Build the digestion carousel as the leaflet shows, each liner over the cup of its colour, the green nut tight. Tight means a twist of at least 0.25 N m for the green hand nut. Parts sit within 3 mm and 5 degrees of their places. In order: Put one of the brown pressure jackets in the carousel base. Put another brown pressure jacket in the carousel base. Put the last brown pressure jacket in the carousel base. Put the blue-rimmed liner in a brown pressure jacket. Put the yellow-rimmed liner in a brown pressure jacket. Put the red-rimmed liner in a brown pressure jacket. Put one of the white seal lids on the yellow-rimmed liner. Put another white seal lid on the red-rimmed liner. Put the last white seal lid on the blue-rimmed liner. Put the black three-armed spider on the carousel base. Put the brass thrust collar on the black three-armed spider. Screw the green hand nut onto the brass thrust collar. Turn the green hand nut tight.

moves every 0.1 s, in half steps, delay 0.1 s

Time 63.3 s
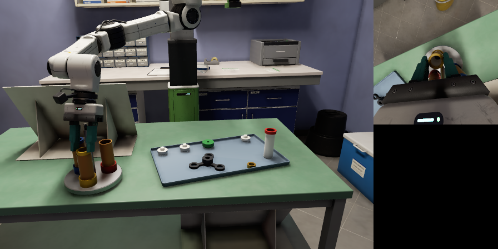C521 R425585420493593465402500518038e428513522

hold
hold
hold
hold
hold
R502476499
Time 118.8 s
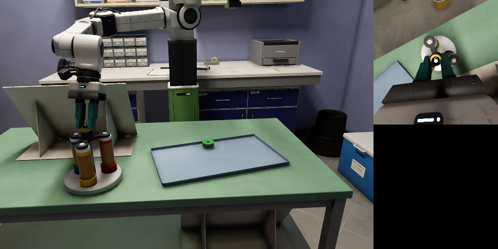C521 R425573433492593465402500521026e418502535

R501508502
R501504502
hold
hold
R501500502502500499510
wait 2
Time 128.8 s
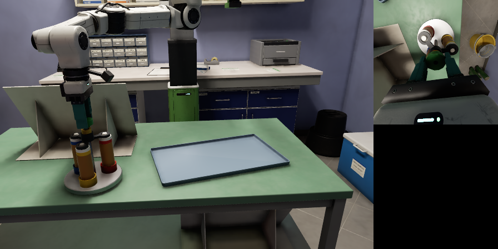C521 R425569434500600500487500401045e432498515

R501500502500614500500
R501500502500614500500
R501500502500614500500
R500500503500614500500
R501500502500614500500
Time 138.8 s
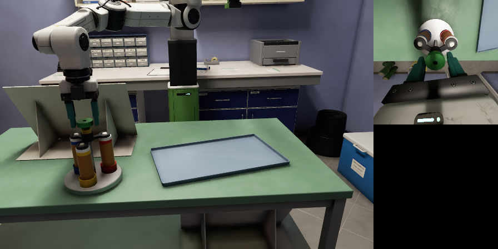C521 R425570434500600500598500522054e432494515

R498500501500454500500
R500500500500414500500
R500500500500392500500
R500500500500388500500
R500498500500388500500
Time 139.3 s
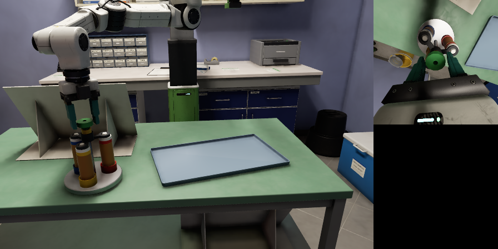C521 R425570434500600500566500575054e432495515

R500498500500390500500
R500498500500390500500
R500500500500388500500
R500500500500388500500
R500500500500388500500
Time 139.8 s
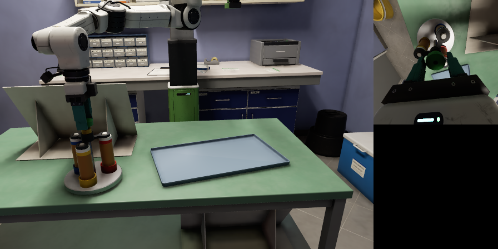C521 R424570434500600500481500598054e432496515

R501498502500388500500
R501498502500388500500
R500500500500388500500
R500500500500388500500
R500500500500388500500
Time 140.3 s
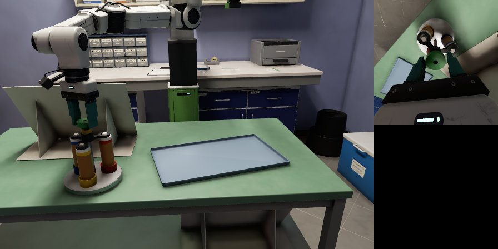C521 R424570434500600500406500535054e432497515

R500498500500388500500
R500498500500390500500
R500498500499390498500
R501500502499388498500
R501500502500388500500
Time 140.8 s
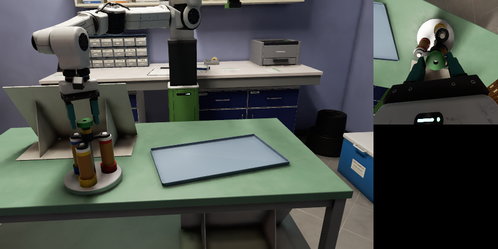C521 R424570434500600500421500438054e432498515

R500500500500388500500
R500500500500388500500
R500500500500388500500
R500498500500388500500
R500498500500388500500
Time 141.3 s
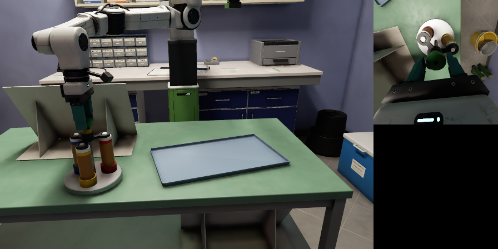C521 R425570434500600500512500401054e432499515

R500500500500394500481
R501500502500422500500
R501500502500452500500
R500498500500478500500
hold
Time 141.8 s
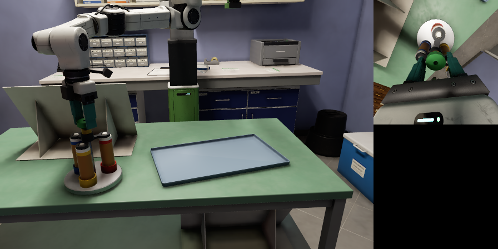C521 R425570434500600500579500439054e431499516

hold
hold
hold
hold
hold
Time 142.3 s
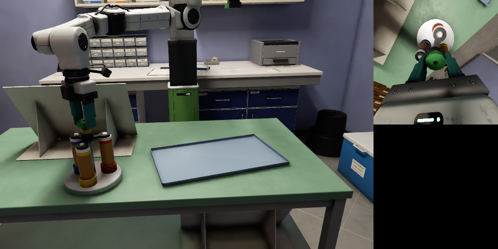C521 R425570434500600500581500441046e432499515

hold
R500500500500546500500
R500500500500592500500
R500500500500612500500
R500500500500614500500
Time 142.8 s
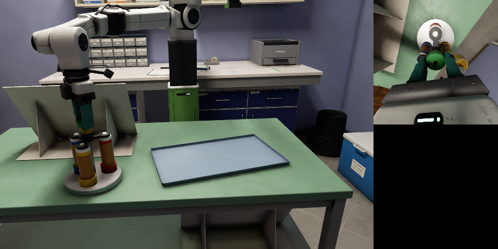C521 R425570434500600500558500418045e432499515

R500500500500614500500
R500500500500614500500
R500500500500614500500
R500500500500614500500
R500500500500614500500
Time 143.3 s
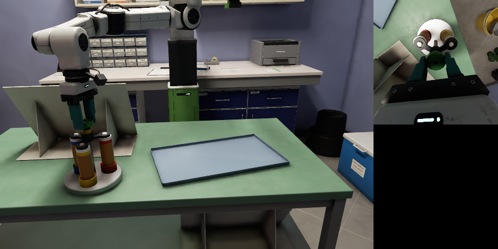C521 R425570434500600500459500409045e432499515

R500500500500614500500
R500500500500614500500
R500500500500614500500
R500500500500614500500
R500500500500614500500
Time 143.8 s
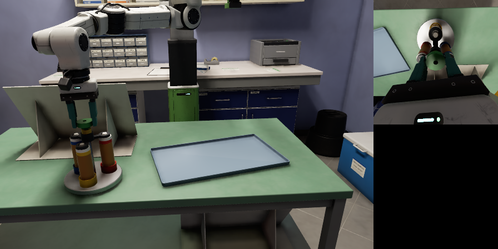C521 R424570434500600500400500500045e432498515

R500500500500614500500
R500500500500616500500
R500500500500616500500
R500500500500614500500
R500500500500614500500
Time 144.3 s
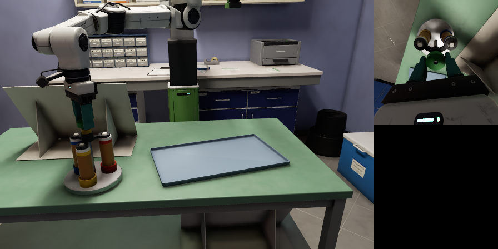C521 R424570434500600500441500581045e432497515

R500500500500614500500
R500500500500614500500
R500500500500614500500
R500500500500614500500e499488498
R500500500500614500500
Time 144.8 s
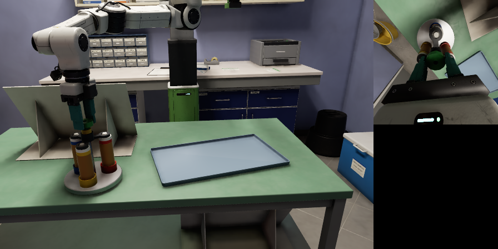C521 R424570434500600500540500592045e432497515

R500500500500614500500
R500500500500608500500
R500500500500568500500
R500500500500526500500
hold
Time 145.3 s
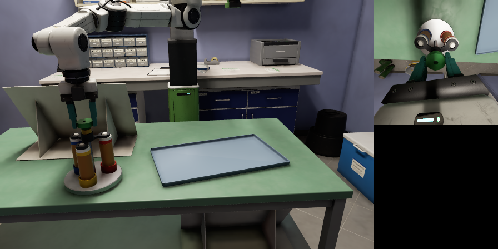C521 R425570434500600500597500523045e433495514

hold
R500500500500500500510
R500500500500500500509
hold
hold
hold
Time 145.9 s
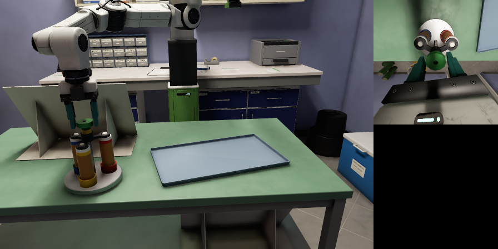C521 R424570434500600500597500522055e433495514

hold
R500498503500492500500
R500498503500454500500
R500498500500414500500
R500500500500394500500
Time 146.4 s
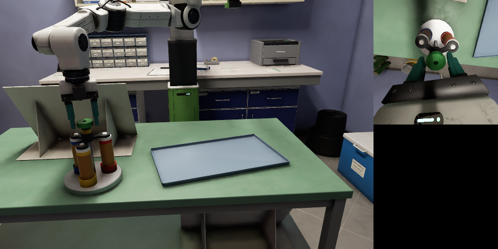C521 R424570434500600500590500543054e432495515

R500500500500390500500
R500500500500388500500
R500498500500388500500
R501498502500388500500
R498500501500388500500
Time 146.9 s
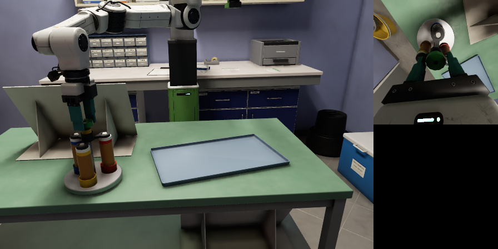C521 R424570434500600500511500599054e432496514

R500500500500388500500
R500500500500390500500
R501500502500390500500
R500500500500388500500
R500498500499388498500
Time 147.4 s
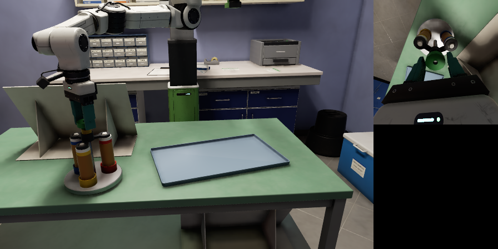C521 R424571434500600500415500553054e432497515

R500498500499388498500
R500498500500388500500
R502500499500388500500
R500500500500390500500
R500500503500390500500
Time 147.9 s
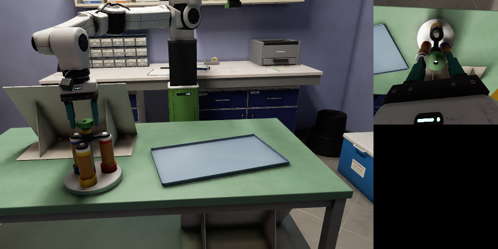C521 R425570434500600500407500465054e432498515

R501498502500388500500
R500498500500388500500
R500500500500390500500
R500500500500390500500
R500500500500388500500
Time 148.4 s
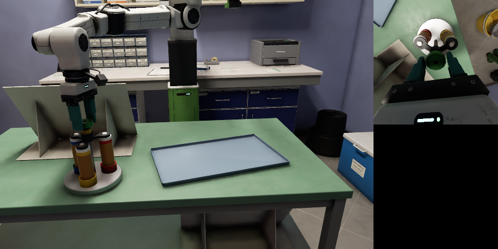C521 R424570434500600500481500402054e432499515

R500500500500388500500
R500500500500388500500
R500498500500394500481
R501498502500420500500
R501498502500452500500
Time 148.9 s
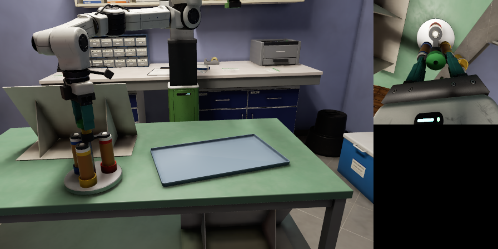C521 R424570434500600500574500433054e431499516

R500500500500478500500
hold
hold
hold
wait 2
R500498500500546500500
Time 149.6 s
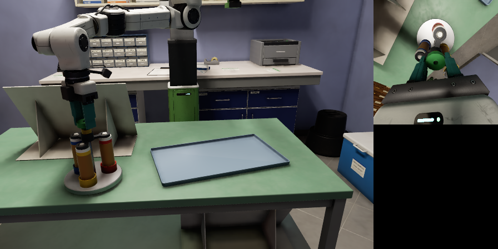C521 R425570434500600500581500441044e432500515

R500498500500594500500
R500498500500612500500
R500498500500614500500
R500498500500614500500
R500498500500614500500
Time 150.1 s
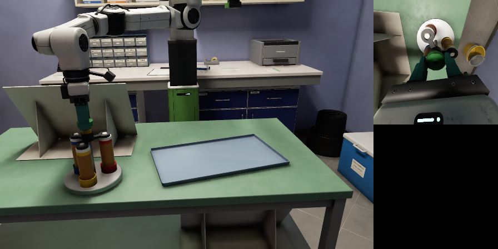C521 R424571434500600500520500402044e432499515

R500498500500614500500
R500498500500614500500
R500498500500614500500
R500498500500614500500
R500498500500614500500
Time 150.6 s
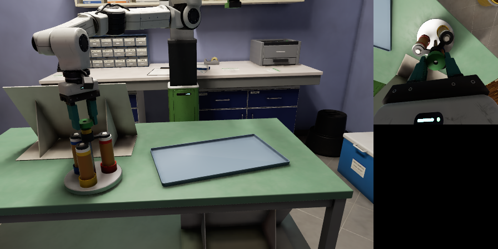C521 R424571434500600500419500442044e432498515

R500498500500616500500
R500498500500616500500
R500498500500614500500
R500498500500614500500
R500498500500614500500
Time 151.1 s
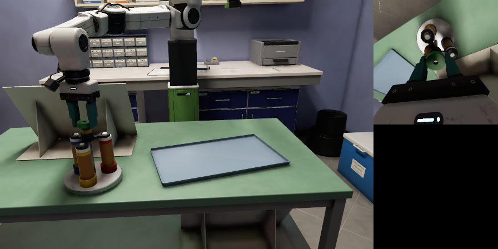C521 R425571434500600500405500532044e432498515

R500498500500614500500
R500498500500614500500
R500498500500614500500
R500498500500614500500
R500498500500614500500
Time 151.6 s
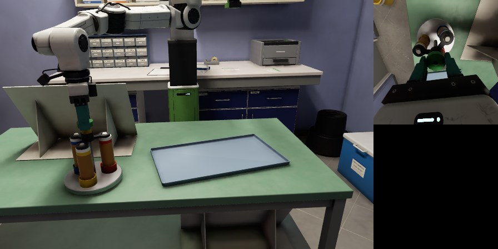C521 R425571434500600500479500598044e432497515

R500498500500614500500
R500498500500614500500
R500498500500614500500e502486499
R500498500500616500500
R500498500500608500500
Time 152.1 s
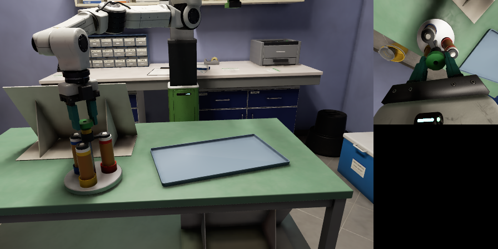C521 R425571434500600500581500559044e432495514

R500498500500568500500
R500498500500526500500
hold
hold
R500498500500500500510
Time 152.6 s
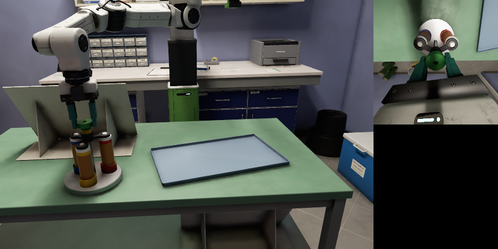C521 R425571434500600500598500521044e432495514

hold
hold
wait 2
R500500503
R500500503500492500500
R498500501500456500500
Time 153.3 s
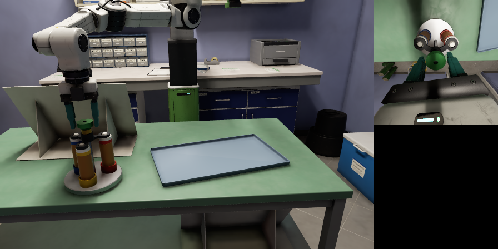C521 R425571434500600500598500522054e432495515

R500500500500416500500
R501500502500396500500
R501498502500394500500
R500498500500394500500
R500500500500392500500
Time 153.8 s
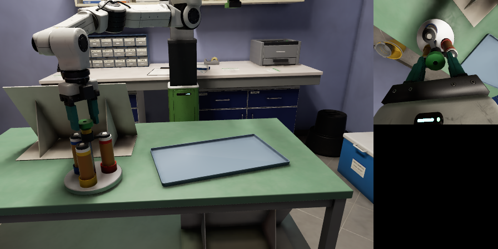C521 R424571434501600500553500585054e432496515

R500500500500392500500
R500500500500392500500
R500500500498392501500
R500500500498392501500
R500498500500394500500
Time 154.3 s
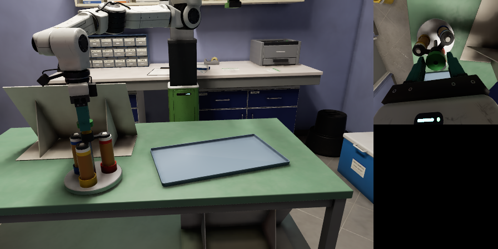C521 R424571434500600500458500591054e432497515

R500498500500394500500
R500500500500392500500
R501500502500392500500
R501498502500392500500
R500498500500392500500
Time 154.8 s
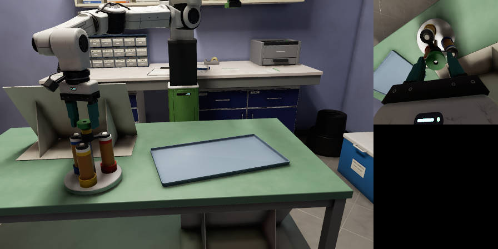C521 R425571434500600500401500515054e432498515

R500498500500392500500
R502500499500394500500
R498500501500394500500
R498500501500392500500
R501500502500392500500
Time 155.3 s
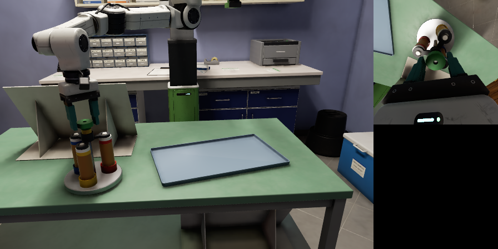C521 R424571434500600500440500420054e432498515

R503500500500392500500
R500498500500392500500
R500498500500398500481
R500500500500424500500
R500500500500452500500
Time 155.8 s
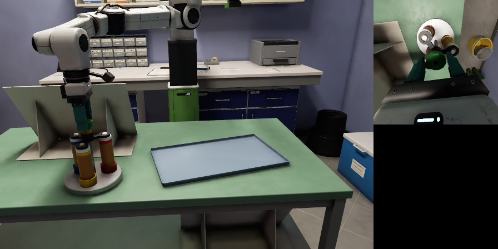C521 R425571434500600500520500402054e432499515

R500498500500478500500
hold
hold
hold
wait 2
R500500500500542500500
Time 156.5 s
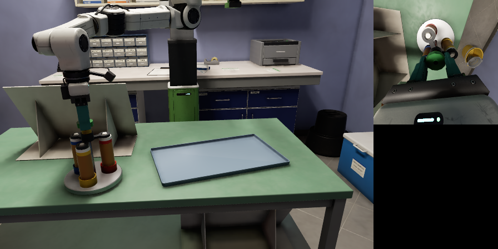C521 R425571434500600500534500406044e432499515

R500500500500586500500
R500500500500606500500
R498500501500606500500
R498500501500606500500
R498500501500606500500
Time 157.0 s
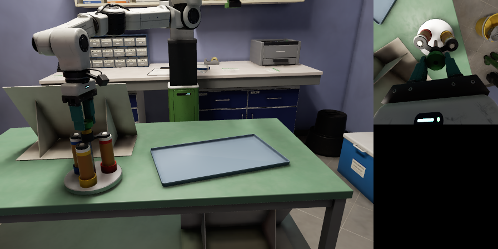C521 R425571434500600500467500406044e432499515

R501500502500606500500
R501500502500606500500
R501500502500606500500
R500500503500606500500
R500500503500606500500
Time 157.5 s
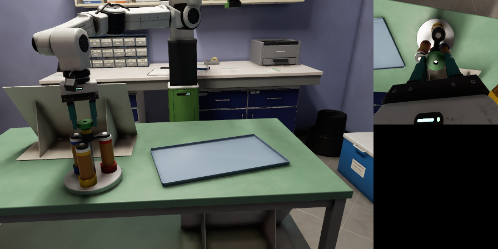C521 R425571434500600500403500474044e432498515

R500500503500606500500
R501500502500606500500
R501500502500604500500
R501500502500590500500
R501500502500576500500
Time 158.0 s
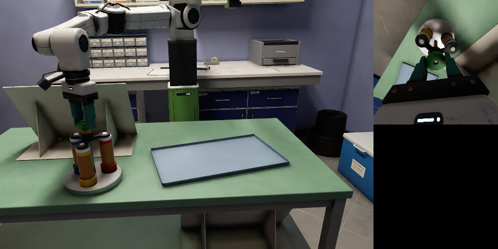C521 R424571434500600500424500565044e432498515

R501500502500570500500
R501500502500568500500
R501500502500568500500
R501500502500568500500
R501500502500568500500
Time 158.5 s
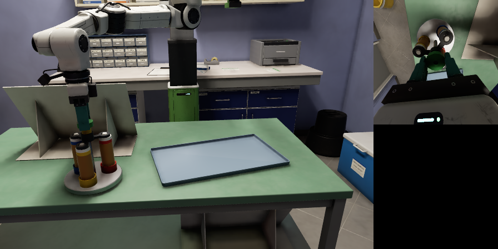C521 R424571434500600500479500598044e432497515

R501500502500568500500
R501500502500570500500
R501500502500570500500
R501500502500570500500
R500500500500566500500
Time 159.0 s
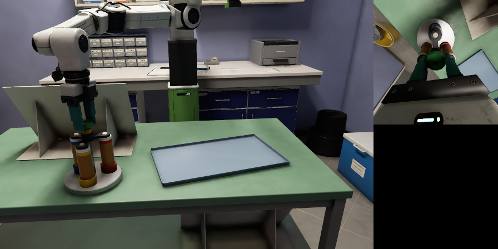C521 R424571434500600500540500592044e432497515

R500500500500552500500
R500500500500536500500
R501500502500528500500
R500500500500496500500
hold
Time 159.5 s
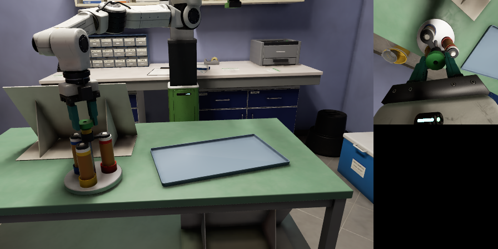C521 R425571434500600500573500569044e432496515

hold
hold
hold
R500500500500496500515
hold
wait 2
